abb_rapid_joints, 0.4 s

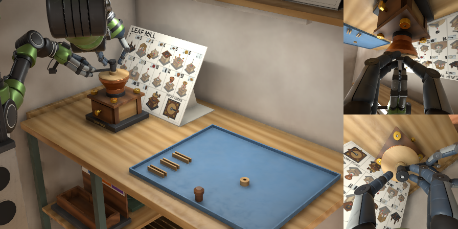R joints -51 59 41 -39 -101 -92, 556 272 231, -2 2 -100, -71 70 3, 34, tips 0 -25 145, 12 27 147, -12 25 146. L joints 38 -11 125 38 -62 -152, 495 327 199, 59 -57 -57, 70 71 0, 4, tips 0 13 145, 12 -8 146, -12 -9 145. Torso joints 713. Base. Camera -564 -1135 880, 64 64 -44, 70 -72 -3
T_ROB_R: MoveAbsJ [-51.2,59.3,40.6,-38.8,-101.2,-91.6], vmax, fine, tool0;
T_ROB_R: g_MoveTo 34.0;
T_ROB_R: Set_thumb [0.0,-25.1,145.0];
T_ROB_R: Set_index [11.5,27.1,146.6];
T_ROB_R: Set_middle [-11.5,25.0,146.3];
T_ROB_L: MoveAbsJ [37.9,-10.5,125.1,37.5,-61.6,-152.2], vmax, fine, tool0;
T_ROB_L: g_MoveTo 4.0;
T_ROB_L: Set_thumb [0.0,12.9,144.7];
T_ROB_L: Set_index [11.5,-7.5,146.2];
T_ROB_L: Set_middle [-11.5,-8.9,145.2];
Set_torso [713.1];
Set_base [0.0,0.0,0.0];

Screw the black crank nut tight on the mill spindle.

T_ROB_R: MoveAbsJ [-51.3,57.8,44.0,-38.7,-99.3,-97.4], vmax, fine, tool0;
T_ROB_R: g_MoveTo 33.5;
T_ROB_R: Set_thumb [0.0,-25.6,145.1];
T_ROB_R: Set_index [11.5,25.1,146.5];
T_ROB_R: Set_middle [-11.5,24.5,146.2];
T_ROB_L: MoveAbsJ [37.7,-10.5,125.0,37.3,-61.5,-152.2], vmax, fine, tool0;
T_ROB_L: g_MoveTo 0.0;
T_ROB_L: Set_thumb [0.0,6.0,142.0];
T_ROB_L: Set_index [11.5,-2.7,144.0];
T_ROB_L: Set_middle [-11.5,-4.2,144.1];
Set_base [0.0,-0.1,0.0];
